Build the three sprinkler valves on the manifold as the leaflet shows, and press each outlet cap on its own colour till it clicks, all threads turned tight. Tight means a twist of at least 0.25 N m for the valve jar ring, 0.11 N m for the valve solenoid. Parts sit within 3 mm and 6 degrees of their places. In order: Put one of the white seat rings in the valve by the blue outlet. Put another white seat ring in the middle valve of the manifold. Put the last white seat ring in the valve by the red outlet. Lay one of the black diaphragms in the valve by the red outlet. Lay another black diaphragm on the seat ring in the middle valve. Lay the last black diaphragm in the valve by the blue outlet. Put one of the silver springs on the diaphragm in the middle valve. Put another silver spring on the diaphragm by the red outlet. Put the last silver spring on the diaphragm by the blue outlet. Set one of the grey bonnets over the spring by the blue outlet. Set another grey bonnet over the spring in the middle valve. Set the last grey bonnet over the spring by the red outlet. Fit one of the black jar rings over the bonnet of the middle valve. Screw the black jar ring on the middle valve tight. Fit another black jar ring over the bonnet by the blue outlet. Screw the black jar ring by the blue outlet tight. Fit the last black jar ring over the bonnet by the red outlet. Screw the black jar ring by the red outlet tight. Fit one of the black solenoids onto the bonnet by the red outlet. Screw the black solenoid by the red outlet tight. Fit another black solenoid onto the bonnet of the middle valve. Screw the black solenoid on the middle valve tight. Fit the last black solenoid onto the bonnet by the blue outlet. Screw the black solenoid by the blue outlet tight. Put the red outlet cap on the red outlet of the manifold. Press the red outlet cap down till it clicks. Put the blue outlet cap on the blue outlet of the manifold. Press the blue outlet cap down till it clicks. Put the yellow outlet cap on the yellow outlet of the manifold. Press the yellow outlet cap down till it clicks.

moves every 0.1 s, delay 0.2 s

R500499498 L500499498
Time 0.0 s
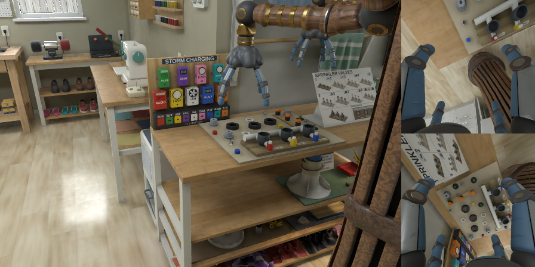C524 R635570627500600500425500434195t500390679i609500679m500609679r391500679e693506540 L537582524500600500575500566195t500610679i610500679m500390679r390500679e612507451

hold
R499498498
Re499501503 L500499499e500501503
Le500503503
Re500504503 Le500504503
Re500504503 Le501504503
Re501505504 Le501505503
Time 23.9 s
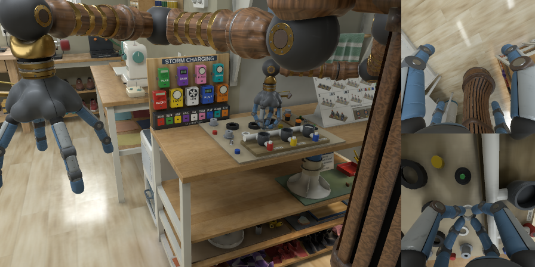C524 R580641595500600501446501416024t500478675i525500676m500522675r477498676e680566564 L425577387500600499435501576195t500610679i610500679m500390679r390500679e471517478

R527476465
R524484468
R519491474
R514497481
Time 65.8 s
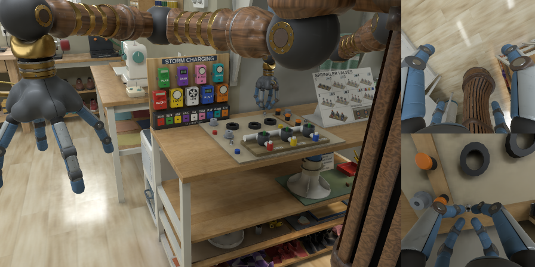C524 R592642666500600499418501558028t500476678i524500679m500524678r476500679e648549580 L425577387500600499435501576195t500610679i610500679m500390679r390500679e471517478

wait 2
R501505498
R502511498
R501515498
R500515498t500502500i498500500m500499500r502500500
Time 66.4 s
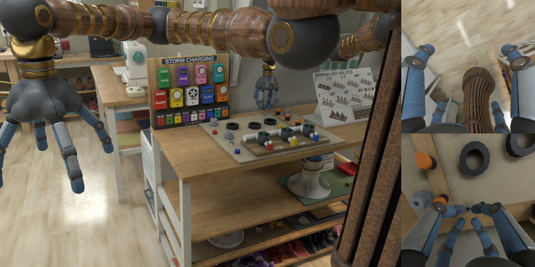C524 R592643666500600500418500558028t500476678i524500679m500524678r476500679e647550580 L425577387500600500435501576195t500610679i610500679m500390679r390500679e471517478

R500511498t500504500i495500500m500496500r505500500
R500506498
Rt500504500i495500500m500496500r505500500
R500499498t500504500i495500500m500496500r505500500
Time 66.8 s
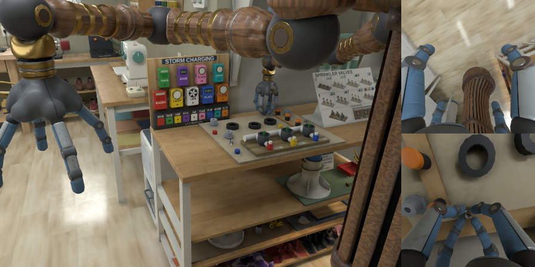C524 R592650666500600500418501557025t500478678i522500679m500523678r477500679e645553579 L425577387500600499435501576195t500610679i610500679m500390679r390500679e471517478

Rt500504500i495500500m500496500r505500500
Rt500504501i495500500m500496501r505500500
Rt500500499i498500499m500499500r502500499
Rt500503498i493500496m500495497r507500496
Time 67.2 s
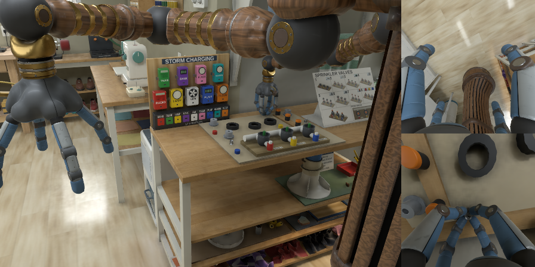C524 R592651666500600500418500558016t500483679i517500679m500518679r483500679e645553579 L425577387500600499435501576195t500610679i610500679m500390679r390500679e471517478

R500499499t500506495i489500493m500490493r511500493
R500495499t500508496i487500493m500488493r513500493
R500490497t500507496m500490494
R501487492
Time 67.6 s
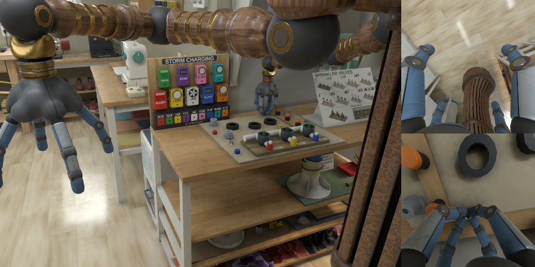C524 R592651666500600500418500558014t500483678i516500679m500517678r484500679e644553579 L425577387500600499435501576195t500610679i610500679m500390679r390500679e471517478

R501485485
R502485474e528497497
R503485464
R503485455
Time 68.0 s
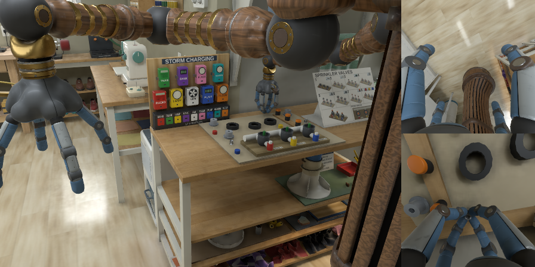C524 R592646663500600500418500558013t500484678i516500679m500517678r484500679e651552578 L425577387500600499435501576195t500610679i610500679m500390679r390500679e471517478

R503484449
R503484446e535502487
R503485445e530501488
R503486446e527502487
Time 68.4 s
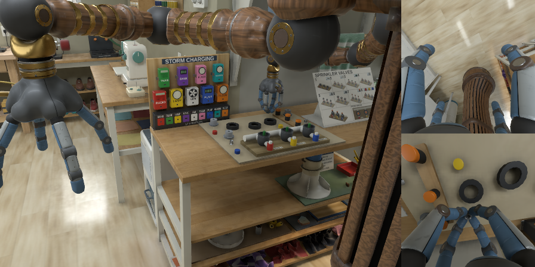C524 R594639644500600501418500558013t500484678i516500679m500517678r484500679e670553574 L425576387500600500435501576195t500610679i610500679m500390679r390500679e471517478

R503487446e524503487
R503488446e521504487
R503489445e520504487
R503489445
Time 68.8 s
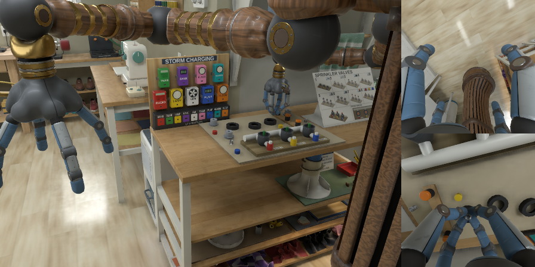C524 R595634624500600501418499558013t500484678i516500679m500517678r484500679e685554567 L425577387500600500435501576195t500610679i610500679m500390679r390500679e471517478

R503489445
R503490445
R503491447e511504490
R503494454e508503492
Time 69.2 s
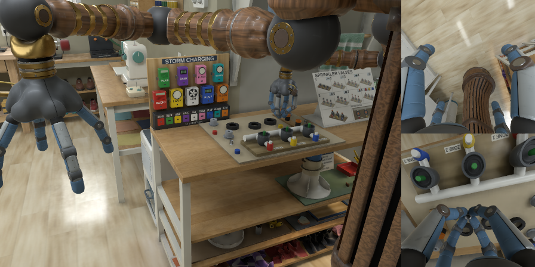C524 R597629597500600501418499558013t500484678i516500679m500517678r484500679e695556560 L425577387500600499435501576195t500610679i610500679m500390679r390500679e471517478

R502496463e505504494
R501498474e502504497
R501499482e500503499
R501499489
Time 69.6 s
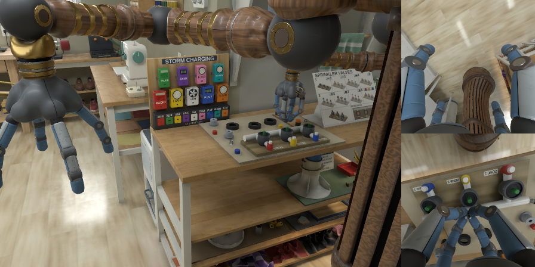C524 R598626577500600501418500558013t500484678i516500679m500517678r484500679e701558555 L425577387500600500435501576195t500610679i610500679m500390679r390500679e471517478

R500499494
hold
hold
hold
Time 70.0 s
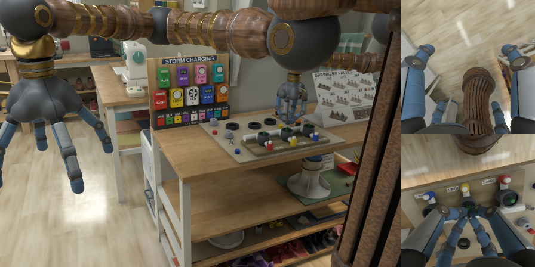C524 R599626572500600500418500558013t500484678i516500679m500517678r484500679e701558554 L425577387500600499435501576195t500610679i610500679m500390679r390500679e471517478

hold
hold
R501504500
R501510500
R501513500
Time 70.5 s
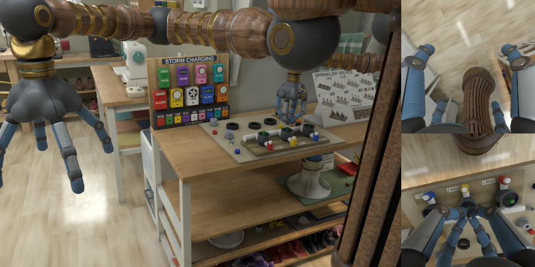C524 R599626572500600500418500558013t500484678i516500679m500517678r484500679e701558554 L425577387500600499435501576195t500610679i610500679m500390679r390500679e471517478

R500512499
R500510499
R500507499
R500505499
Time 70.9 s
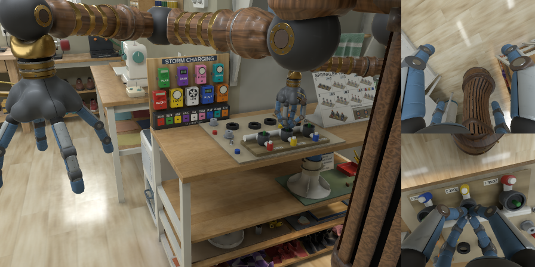C524 R599632572500600500418500557013t500484678i516500679m500517678r484500679e701561553 L425577387500600499435501576195t500610679i610500679m500390679r390500679e471517478

R500503499t500506497i488500493m499491495r512500493
hold
hold
hold
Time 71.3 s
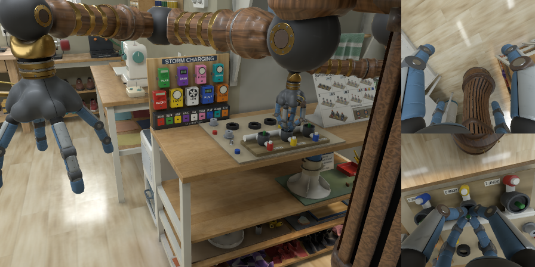C524 R599634572500600500418501558013t500484678i516500679m500517678r484500679e701562552 L425577387500600500435501576195t500610679i610500679m500390679r390500679e471517478

Rt500503499i494500497m500495498r506500497
Rt500501500i500500501m501500500r501500500
Rt500499500i501500500m500501500r499500500
Rt500498500i501500500m500502500r498500500
Rt500498499i502500499m500502499r498500499
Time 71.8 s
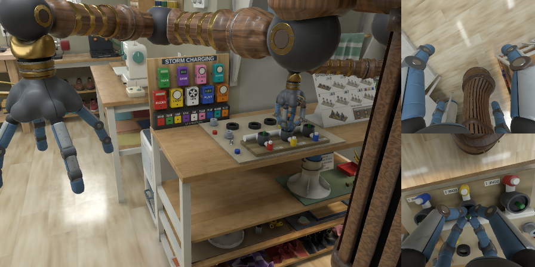C524 R599634572500600500418500558014t500483679i516500679m500517678r483500679e701562552 L425577387500600499435501576195t500610679i610500679m500390679r390500679e471517478

Rt500497499i503500499m500503499r497500499
Ri503500500m500503500r497500500
Rt500497500i504500500r496500500
Rt500498501m500502501
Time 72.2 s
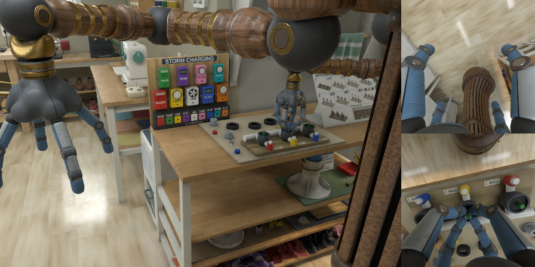C524 R599634572500600500418500558019t500481678i518500679m500520678r481500678e701562552 L425577387500600499435501576195t500610679i610500679m500390679r390500679e471517478

Rr498500500
Rt500499501
Rt500498501i501500500
R500496499
R500491498
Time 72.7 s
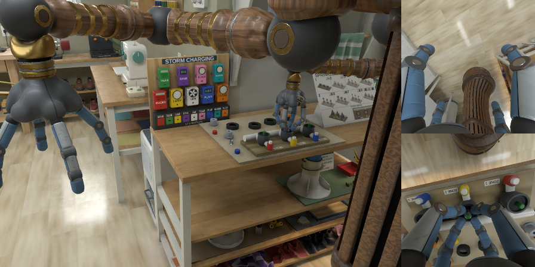C524 R599634572500600500418500558024t500478678i522500679m500522678r477500678e701562552 L425577387500600500435501576195t500610679i610500679m500390679r390500679e471517478

R496486498t500499500i501500500m500502500r499500500
R489481498
R476482498
R462487498e463499526
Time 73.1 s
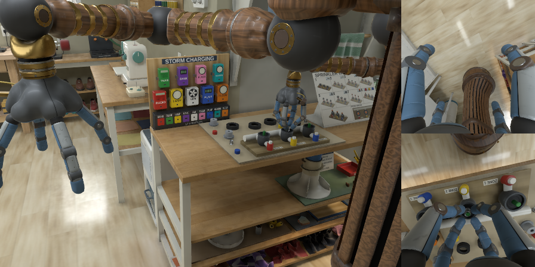C524 R598631572500600500418500558027t500477679i523500679m500523678r477500679e701561553 L425577387500600499435501576195t500610679i610500679m500390679r390500679e471517478

R453494497e454501528
R451500497
R452504497
R453506497
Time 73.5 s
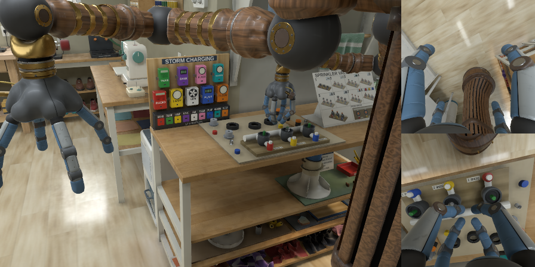C524 R586625571501600500418501558028t500476679i523500679m500524678r476500678e686560563 L425577387500600499435501576195t500610679i610500679m500390679r390500679e471517478

R453508497
R453511496e453506511
R454513497e454505509
R456516498e455506505
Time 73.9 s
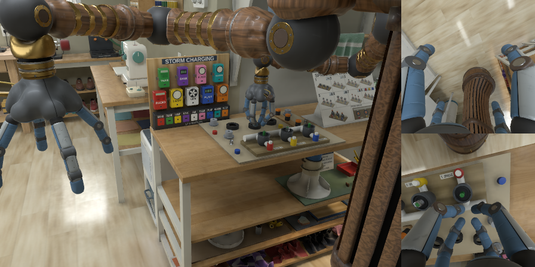C524 R561628570501600499418501558028t500476679i523500679m500524678r476500679e664564571 L425577387500600499435501576195t500610679i610500679m500390679r390500679e471517478

R461517498e461507502
R469517498e469506500
R480515498
R489512499
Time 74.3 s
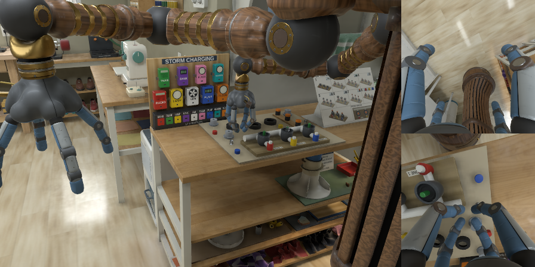C524 R541635569501600499418502558028t500476679i523500679m500524678r476500679e645566573 L425577387500600499435501576195t500610679i610500679m500390679r390500679e471517478

R496509500
R499505500
R500502500
hold
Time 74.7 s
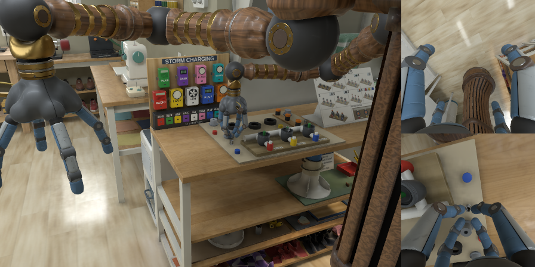C524 R535641569501600500418501558028t500476679i523500679m500524678r476500679e639569572 L425577387500600500435501576195t500610679i610500679m500390679r390500679e471517478

hold
hold
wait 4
R502500500
hold
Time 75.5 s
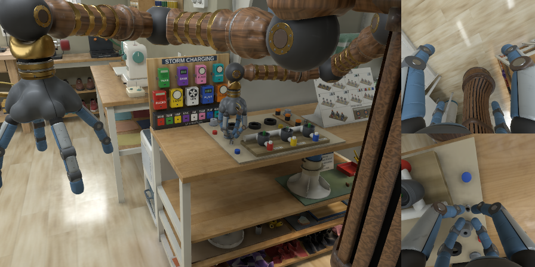C524 R535642569500600500418500558028t500476679i523500679m500524678r476500679e639569572 L425577387500600500435501576195t500610679i610500679m500390679r390500679e471517478

hold
hold
R501505499
R502512499
R502516500
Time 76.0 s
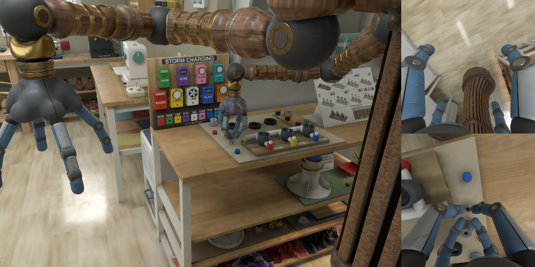C524 R535642569500600500418500558028t500476679i523500679m500524678r476500679e639569572 L425577387500600500435501576195t500610679i610500679m500390679r390500679e471517478

R501517500t500503500i498500500m500498500r502500500
R500512499t500505500i495500500m500496500r504500500
R500506499t500505500r504500500
R501502499t500505500i495500500m500496500r505500500
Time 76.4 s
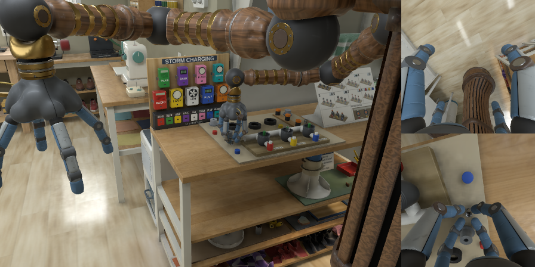C524 R535649569501600500418501557028t500477679i523500679m500524678r477500679e639572570 L425577387500600500435501576195t500610679i610500679m500390679r390500679e471517478

R501501499t500505500i495500500m500496500r505500500
Rt500505500i495500500m500496500r505500500
Rt500505500i495500500m500495500r505500500
Rt500502499i496500498m500496498r504500498
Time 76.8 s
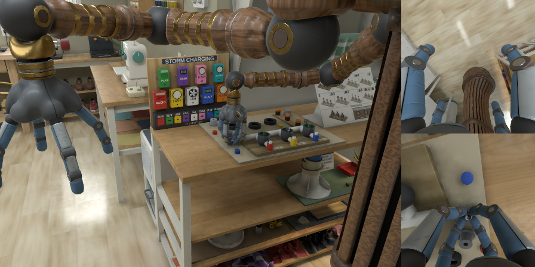C524 R535651569500600500418500558017t500483679i518500679m500520679r482500679e639573570 L425577387500600500435501576195t500610679i610500679m500390679r390500679e471517478

Rt500505496i492500495m500492495r508500495
R501499500t500508494i487500492m500488492r512500492
R501496500i488501493
R501491499t500507496m500489494
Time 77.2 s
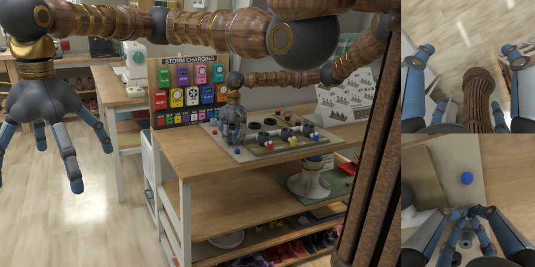C524 R535651569500600500418500558014t500485679i516499679m500518679r483500679e639573570 L425577387500600500435501576195t500610679i610500679m500390679r390500679e471517478

R503486498e500492504
R506481498e503490505
R513475497e510491505
R521472494e517492504
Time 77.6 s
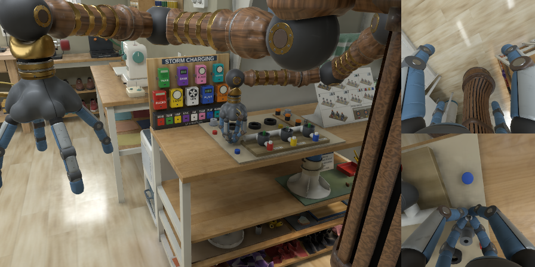C524 R535647569500600500418500558012t500486678i516499679m500518678r484500678e640571571 L425577387500600500435501576195t500610679i610500679m500390679r390500679e471517478

R530470492e526491502
R538470490e532491500
R542473488e536492498
R543478488e536494495
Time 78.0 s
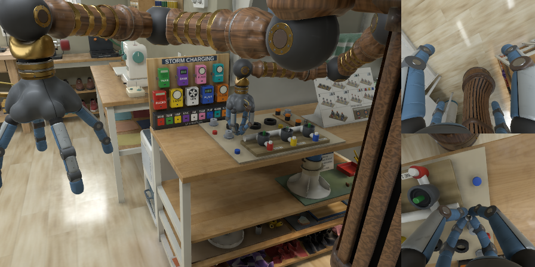C524 R544636567500600500418500558012t500486678i516499679m500518678r484500678e649567572 L425577387501600500435501576195t500610679i610500679m500390679r390500679e471517478

R538485490e532495494
R531493491
R522498493
R515501495
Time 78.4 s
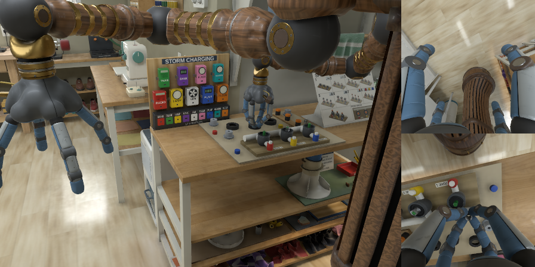C524 R560626563499600501418499558012t500486678i516499679m500518678r484500678e666565570 L425577387500600500435501576195t500610679i610500679m500390679r390500679e471517478

R509502497
R505501498
hold
hold
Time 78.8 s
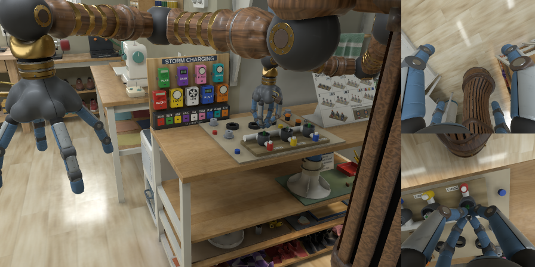C524 R569626560500600500418500558012t500486678i516499679m500518678r484500678e673565567 L425577387500600500435501576195t500610679i610500679m500390679r390500679e471517478

Ri488502493
hold
hold
R500504499
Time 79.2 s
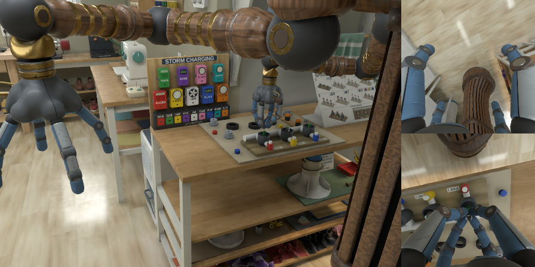C524 R570626560500600500418500558012t500486678i515499679m500518678r484500678e673565567 L425577387500600500435501576195t500610679i610500679m500390679r390500679e471517478

R499510499
R500512499
R500511499
R500510499
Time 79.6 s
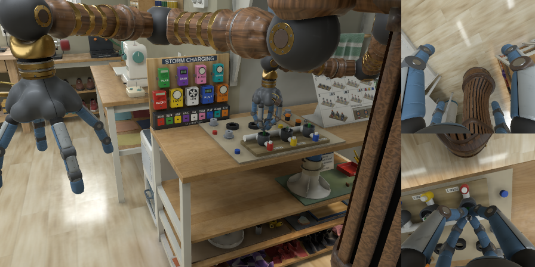C524 R570628560501600500418501558012t500486678i515500678m500518678r484500678e673566567 L425577387500600500435501576195t500610679i610500679m500390679r390500679e471517478

R501508499
R501505499
R500503499
hold
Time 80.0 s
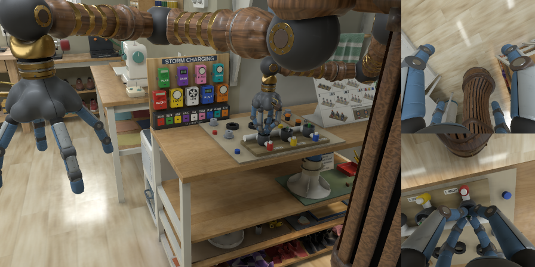C524 R570634560501600500418501558012t500486678i515500678m500518678r484500678e673568566 L425577387500600500435501576195t500610679i610500679m500390679r390500679e471517478

hold
hold
Rt500503498i494501497m500495497r506500497
Rt500499500i499500500m500499500r501500500
Ri501500500m500501500r499500500
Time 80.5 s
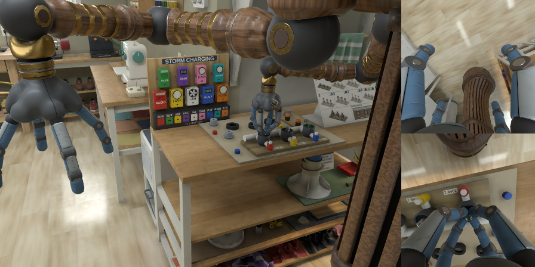C524 R569634560500600500418500558012t500486678i515500679m500518678r484500678e673568565 L425577387500600500435501576195t500610679i610500679m500390679r390500679e471517478

Rt500499500i502500500m500501500r498500500
Rt500498499i502500499m500502499r498500499
Rt500497500i503500500m500503500r497500500
Rt500494500i505500500m500505500r495500500
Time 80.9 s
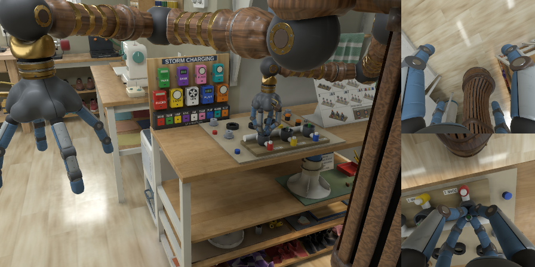C524 R569634560500600500418500558016t500484678i518499679m500520679r481500679e673568565 L425577387500600500435501576195t500610679i610500679m500390679r390500679e471517478

Rm500503500r497500500
Rm500501500r498500500
Rt500497501
R501499499
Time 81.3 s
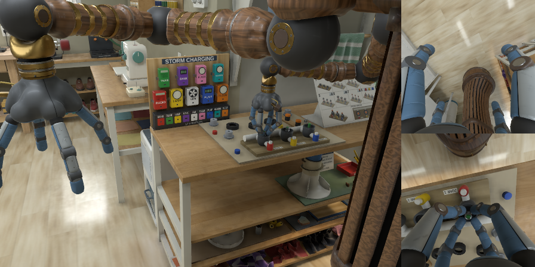C524 R569634560500600500418500558025t500479678i522499679m500523678r478500678e673568565 L425577387500600500435501576195t500610679i610500679m500390679r390500679e471517478

Rt500497502m500500501
R501496499
R501491499t500497501
R503484502t500502499i498501499m500498499r501500499
R508478508500499499500t500507497i492501497m500492496r507500497e503485507
R517477517501498498500t500503499i497500499m500496498r502500499e510480506
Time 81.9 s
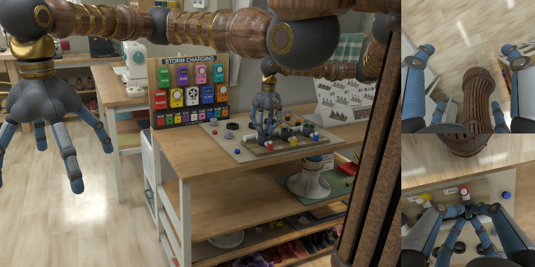C524 R570633560500600500418500558028t500476679i522499679m500523679r477500678e673568566 L425577387500600500435501576195t500610679i610500679m500390679r390500679e471517478

R527481528501498498500t500507497i490500495m500490495r509500496e519479502
R535488535500498497500t500510494i485500491m500484491r515500491e525480498
R537494537500498497500t500498502i505500503m500504503r497500503e525482496
R537498537501498497500i510500505
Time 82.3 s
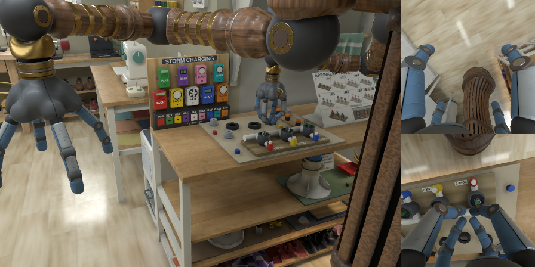C524 R577623568503600501417502556017t500481677i517500676m500517676r482500676e679560567 L425577387501600500435501576195t500610679i610500679m500390679r390500679e471517478

R536500537501497497500t500493504
R536502537501497497500
R536505537501498497500r498500500e516487495
R537506537501498497500e514488495
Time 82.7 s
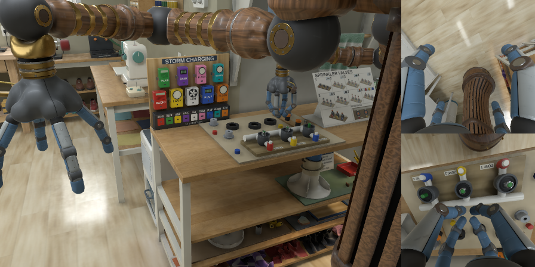C524 R593622585507600501415505552021t500479679i520500678m500520678r480500679e691553564 L425577387500600500435501576195t500610679i610500679m500390679r390500679e471517478

R536507537502497497500e511490496
R536508536502497497500e509491497
R536509535501498497500e507493497
R535510535502498497500e505495498
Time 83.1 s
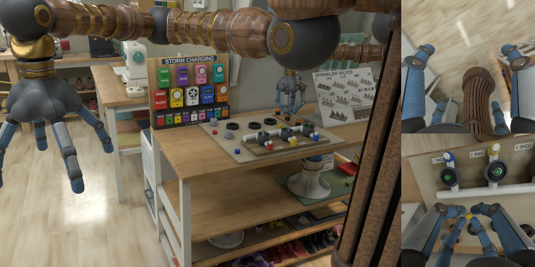C524 R610625603511599502413508549023t500479679i522500679m500521679r479500679e698548561 L425577387500600500435501576195t500610679i610500679m500390679r390500679e471517478

R534512536502497497500e502496500
R535513536502497497500e500497501
R534515535502498497500e499499501
R530516530502498497500e497501502
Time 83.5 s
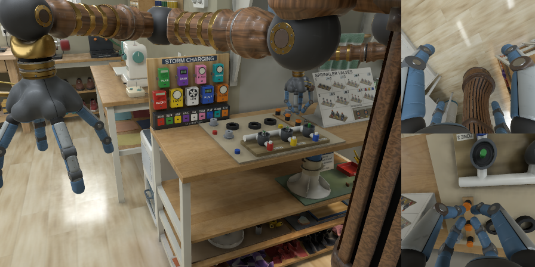C524 R626631619515599504412512545023t500479679i522500679m500521679r478500679e702545560 L425577387500600500435501576195t500610679i610500679m500390679r390500679e471517478

R524515524502497497500e495502503
R517513517502497498500e495502503
R510511509502498498500e495505502
R504508503502499498500e494505503
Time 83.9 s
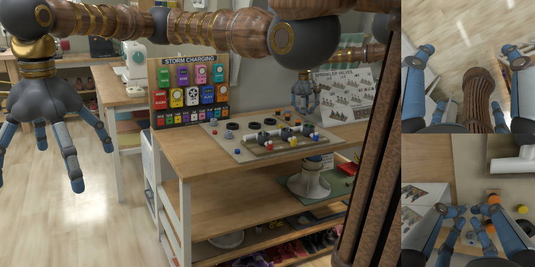C524 R639638634519598506410515542023t500479679i522500679m500521679r478500679e701545560 L425576387500600499435501576195t500610679i610500679m500390679r390500679e471517478

R501505500
R500501500501499499500
hold
hold
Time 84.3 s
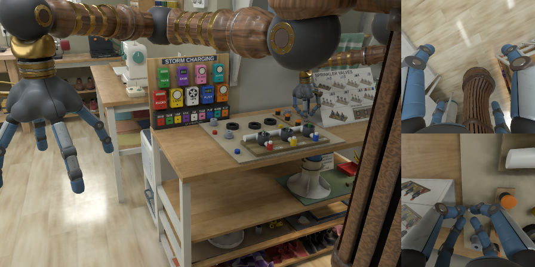C524 R642642637521598508410516541023t500479679i522500679m500521679r478500679e700547560 L425577387500600499435501576195t500610679i610500679m500390679r390500679e471517478

hold
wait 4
R499498498
hold
hold
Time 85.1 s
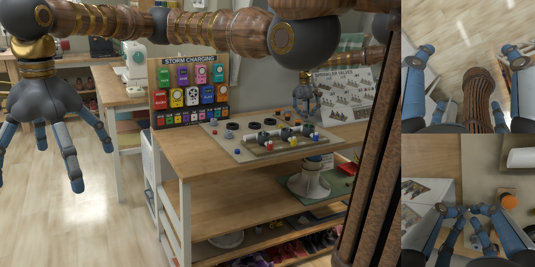C524 R642642637521597508410516540023t500479679i522500679m500521679r478500679e700546561 L425577387500600499435501576195t500610679i610500679m500390679r390500679e471517478

hold
R499505498
R499511498
R499516498
R500517499t500503500i498500500m500497500r503500500
